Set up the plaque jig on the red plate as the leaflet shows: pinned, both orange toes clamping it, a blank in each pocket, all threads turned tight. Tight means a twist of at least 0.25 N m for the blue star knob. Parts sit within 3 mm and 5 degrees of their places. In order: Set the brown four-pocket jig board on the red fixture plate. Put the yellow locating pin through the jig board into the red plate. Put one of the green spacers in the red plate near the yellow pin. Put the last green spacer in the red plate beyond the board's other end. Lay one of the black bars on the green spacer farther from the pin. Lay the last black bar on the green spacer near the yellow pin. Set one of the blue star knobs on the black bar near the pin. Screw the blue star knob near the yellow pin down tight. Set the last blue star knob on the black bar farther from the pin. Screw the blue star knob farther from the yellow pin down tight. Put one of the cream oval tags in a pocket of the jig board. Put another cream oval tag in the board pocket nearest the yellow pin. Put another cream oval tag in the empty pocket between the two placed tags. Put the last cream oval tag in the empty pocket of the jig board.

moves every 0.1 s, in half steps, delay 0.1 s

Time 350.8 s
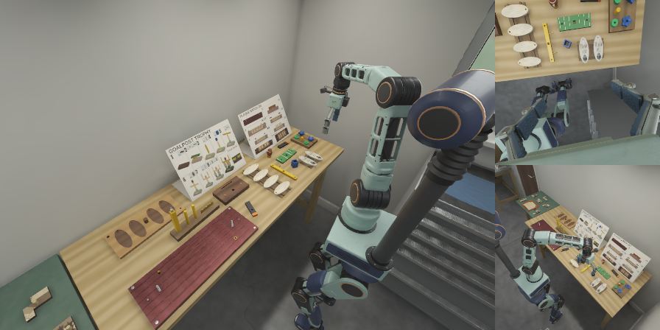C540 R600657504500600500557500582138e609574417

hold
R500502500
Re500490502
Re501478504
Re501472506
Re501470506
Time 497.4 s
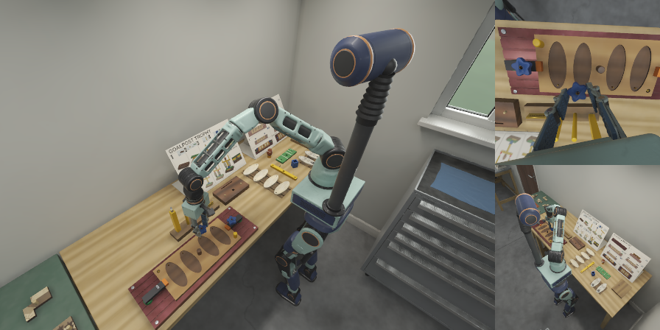C540 R447711390501600499458500409043e509600439

hold
hold
B500503500
B499507500
B498511500
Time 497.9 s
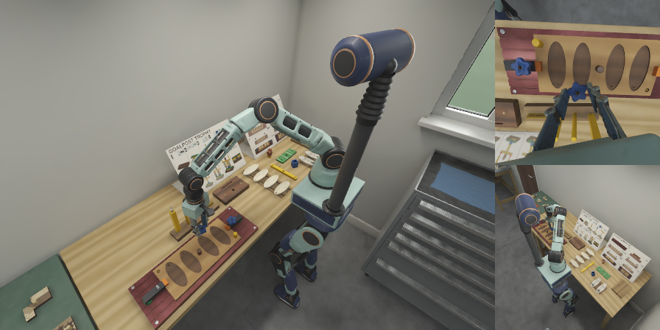C540 R447711390500600499457499410043e509600439

R500500500 B497516500
B496520500
B496524500
B496528500
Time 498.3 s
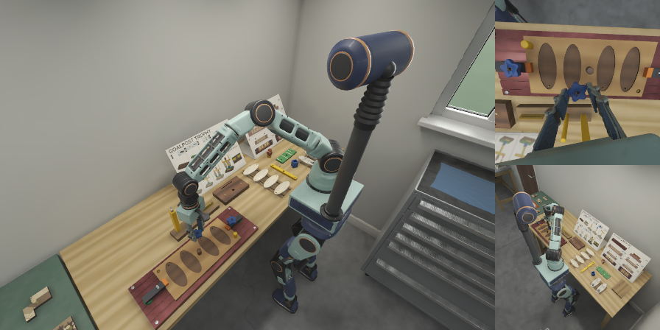C540 R443711383500600499457499410043e506600433

B495531500
B494532500
B494534500
B494536500
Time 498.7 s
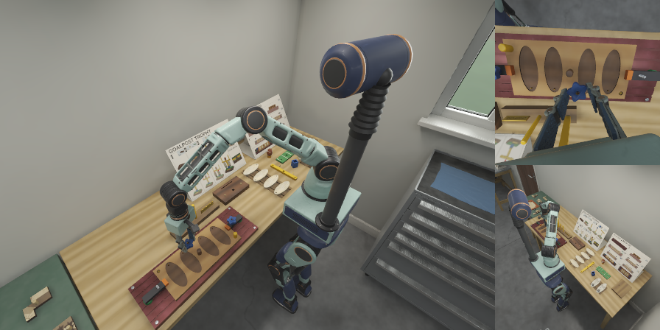C540 R435711371500600499457499410043e498600422

B494537500
B494537500
B494537500
B494535500
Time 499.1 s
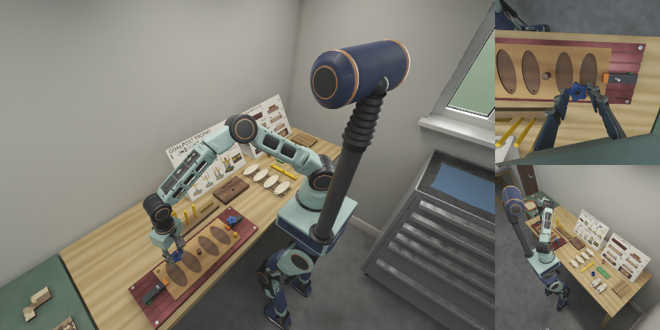C540 R426711358500600499457499410043e490600408

B494533500
B495531500
B495529500
B496526500
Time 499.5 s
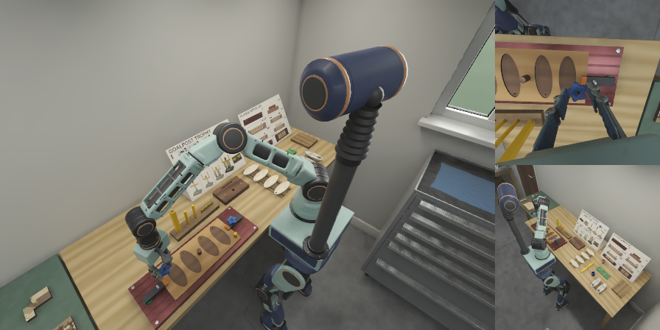C540 R418711345500600499457500410043e481600395

B496522500
B497518500
B498513500
B498509500
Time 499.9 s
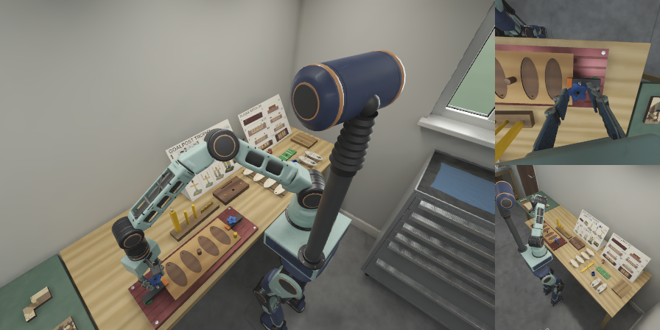C540 R413711337500600499457500410043e476600387

hold
hold
hold
hold
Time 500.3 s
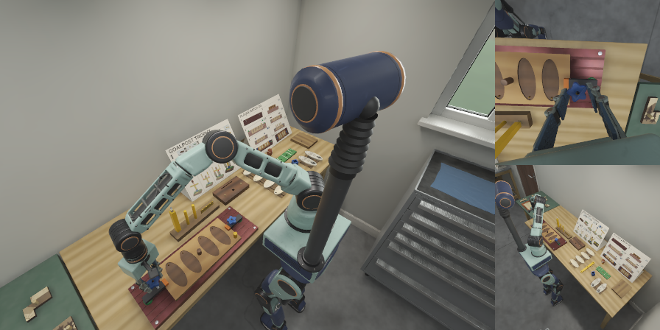C540 R413711336500600499457500410043e475600385

hold
R504510501
R506518503502500500500
R504514503
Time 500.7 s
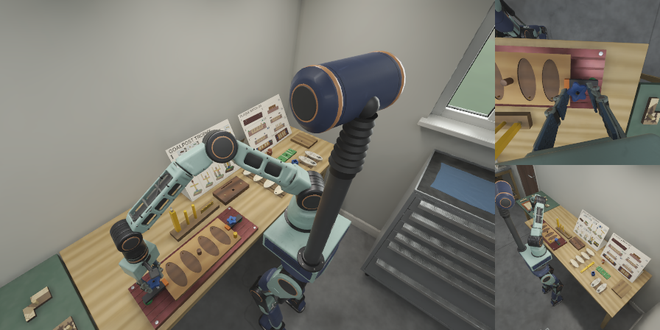C540 R413712336500600499457500410043e475600385

hold
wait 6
R502500502
hold
R500500500
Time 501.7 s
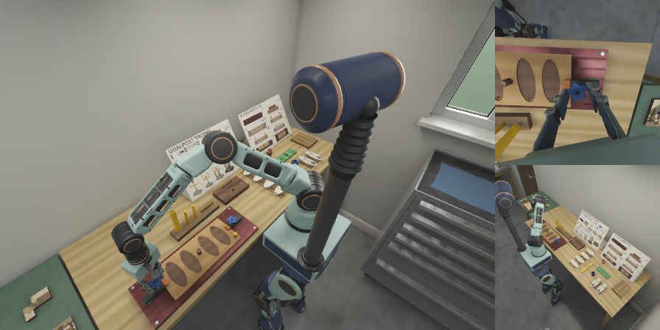C540 R413713337500600500457500410043e475601385

hold
hold
R500504500
R500506498
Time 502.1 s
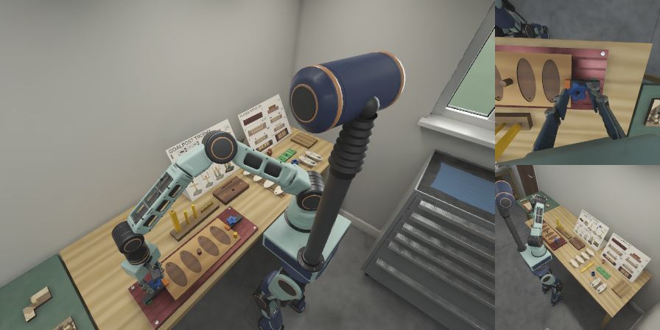C540 R413713337500600500457500410043e475601385

R500510498
R500510498
R500512500
R500514500
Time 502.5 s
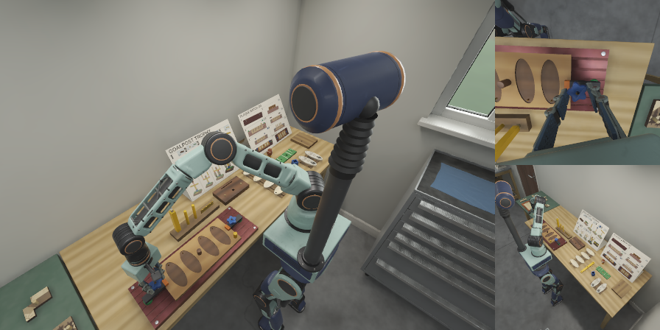C540 R413715336500600500457500410043e474602384

R500516500
R500516500
R500510500
hold
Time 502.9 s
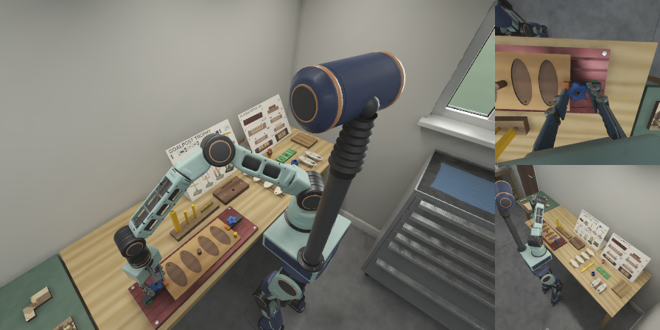C540 R413718336500600500457500410043e473603384

hold
R502508500500542500500
R502508500500586500500
R502508500500602500500
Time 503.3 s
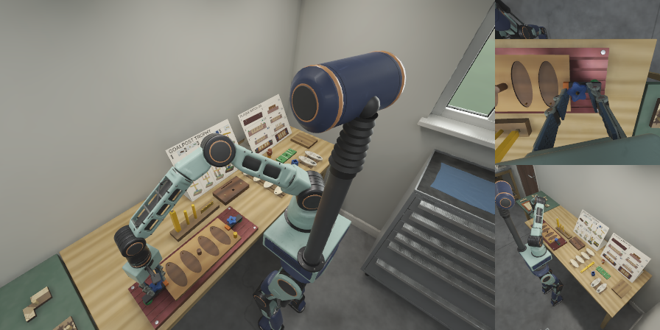C540 R413718336500600500447500416043e473603383

R502508500500604500500
R502508500500602500500
R502508500500604500500
R502508500500604500500
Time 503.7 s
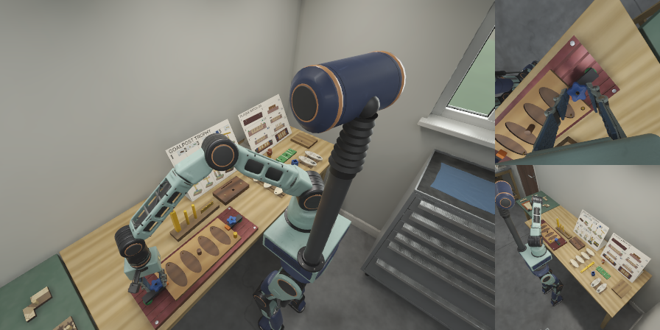C540 R413718336500600500403500476043e476600377

R502508500500606500500
R504508501500604500500
R504508501500604500500
R504508501500604498500
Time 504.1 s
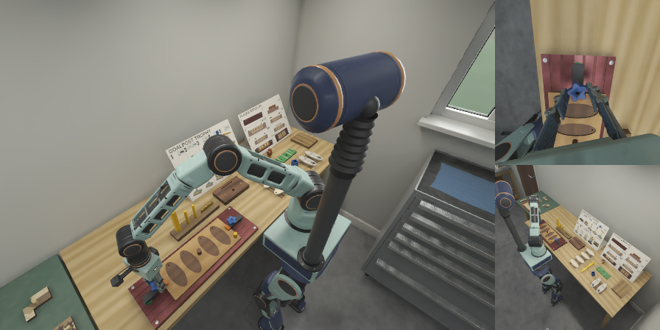C540 R413718336499600500414500551043e478598371

R504508501500604498500
R504508501500602498500
R504508499500604498500
R504508499498604498500
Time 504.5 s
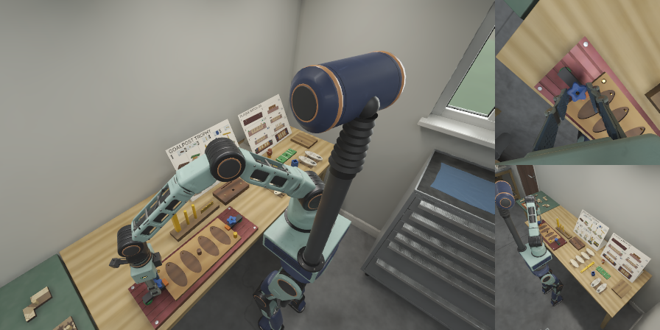C540 R413718336499600500474500597043e480597365

R504508499498602498500
R504506499498604498500
R504506499500604500500
R504506499500604500500
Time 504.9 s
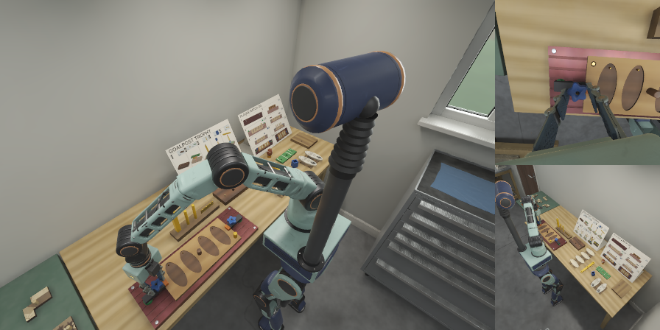C540 R413718337500600500549500587043e482598359

R504506499498604498500e511508463
R504506499498604498500
R504506499500604500500
R504506499500604500500
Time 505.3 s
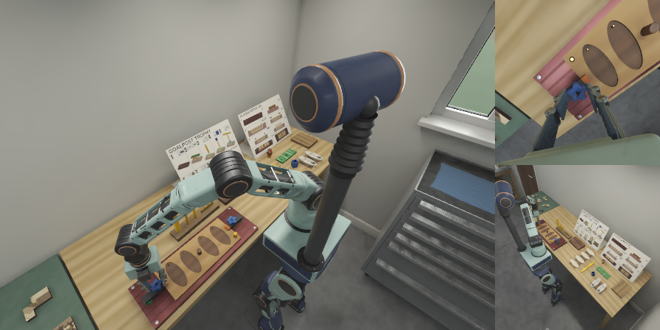C540 R413718337500600500596500528043e485599351

R504506499500604498500
R504508499500604498500
R504508499500604498500
R504508499500602498500
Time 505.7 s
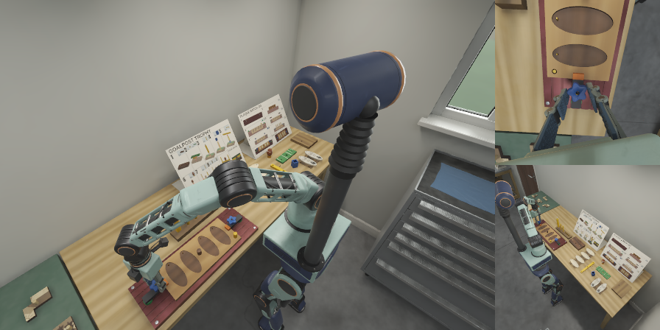C540 R413718337499600500588500452043e487600345

R504508499500602498500
R504508499498598498500
R504508499498594498500e508524467
R502508498500564498500e508526467
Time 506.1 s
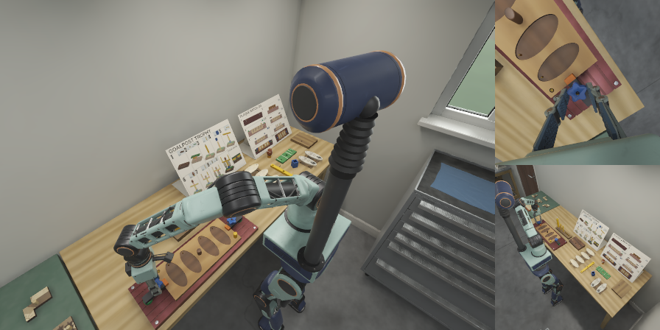C540 R413718337499600500531500405043e489603339

R502506498500528498500e505516480
hold
hold
R504506499500500500512
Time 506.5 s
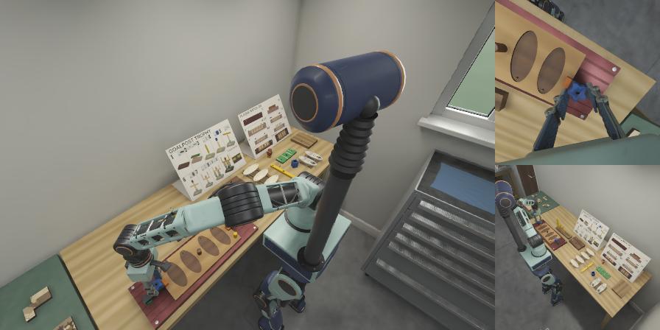C540 R413718337500600500503500400043e491606335

hold
hold
hold
hold
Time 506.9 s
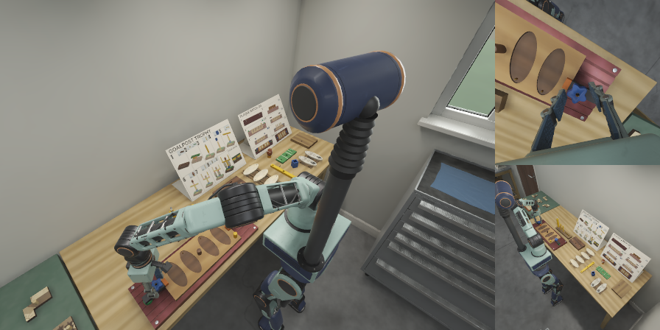C540 R414719336500600500503500400055e491606335

R498500500500468500500
R498500500500424500500
R500500500500400500500
R500500500500394500500
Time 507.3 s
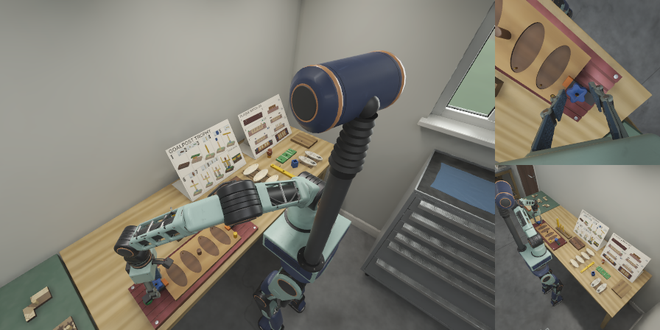C540 R413719336500600500529500404055e490605337

R500500500500394500500
R500498500500394500500
R500498500500394500500
R500500500500394500500
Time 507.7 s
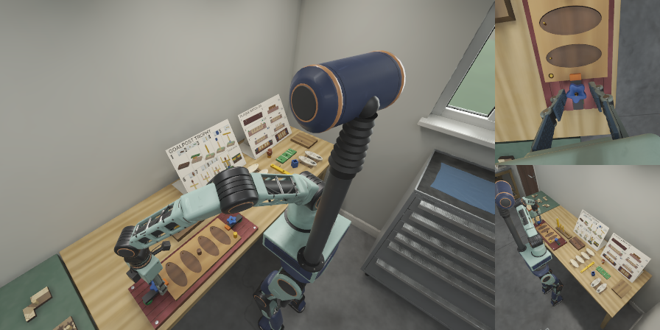C540 R413719336500600500590500455055e488602343

R498500502500394500500
R500500502500394500500e493492525
R500500500498394500500
R500500498500394500500
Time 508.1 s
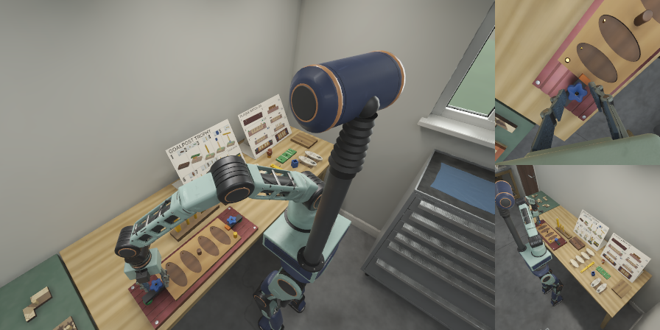C540 R413719337500600501594500534055e486599349

R500498502500394500500
R502500500500394500500
R500500500500394500500
R500500500500394500500
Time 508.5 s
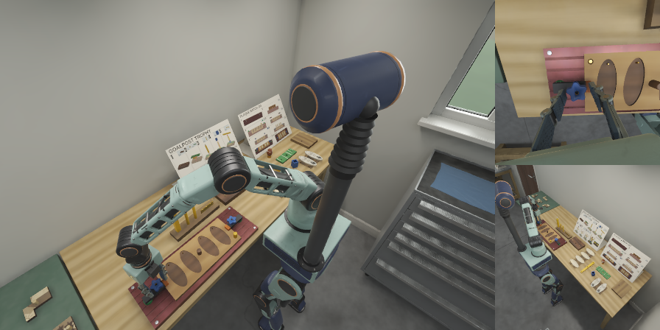C540 R413719336500600500540500591055e483598356

R498500500500396500500
R500500500500394500500
R500500500500394500500
R500500500500396500500
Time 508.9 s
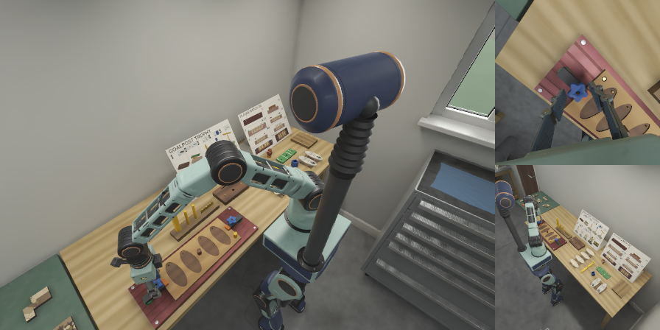C540 R413719336500600500461500592055e481597363

R500500502500396500500
R500500502500394500500
R500500500500394500500e491506525
R500502500500394500500
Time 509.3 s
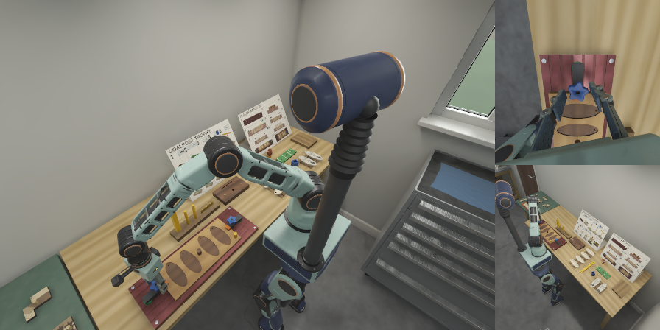C540 R413719336500600500407500537055e478598371

R500502500502394500500
R500500500502394500500
R498498498500392500500
R500500500500396500500
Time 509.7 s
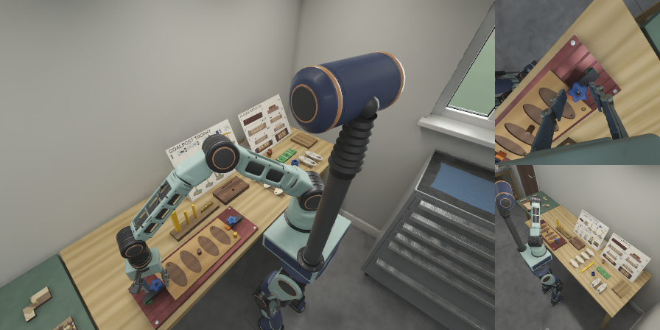C540 R413719336500600500410500457055e476600376

R500502502500428500500
R500500500500470500500
hold
R500500500500500500460
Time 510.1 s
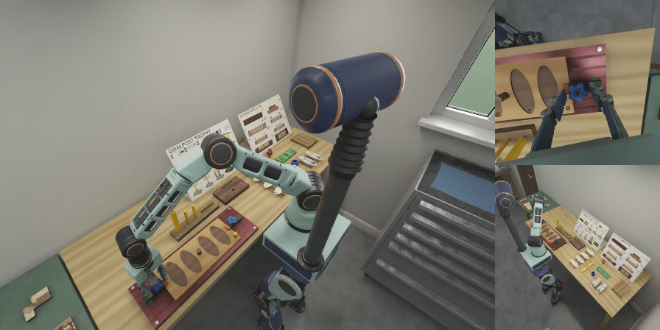C540 R413719336500600500444500417055e474602381

R500500500500500500460
R500500500500500500460
R500500500500502500460
R500500500500502500490
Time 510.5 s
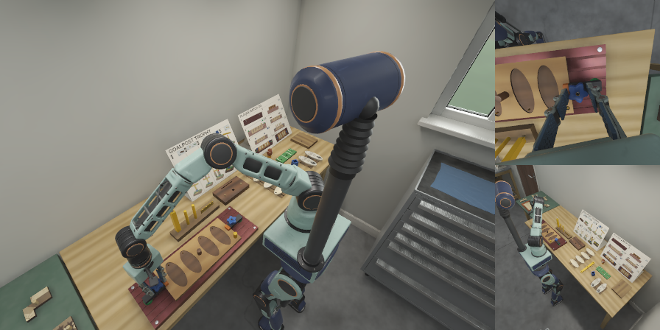C540 R413719336500600500444500417043e474602381

R500500500500500500490
R500500500500500500490
R500500500500532500500
R500500500500576500500
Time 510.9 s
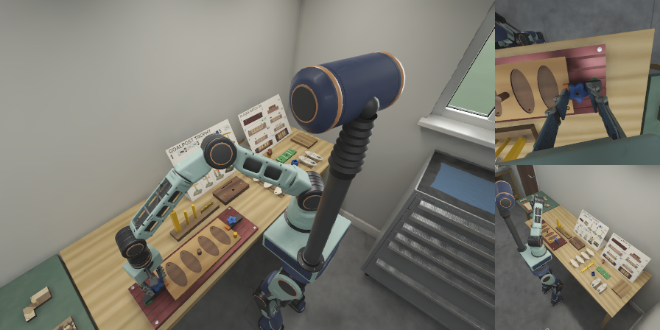C540 R413719336500600500441500419042e474602381

R500500500500600500500
R502500500498606500500
R502500502500606500500
R502500502500606500500
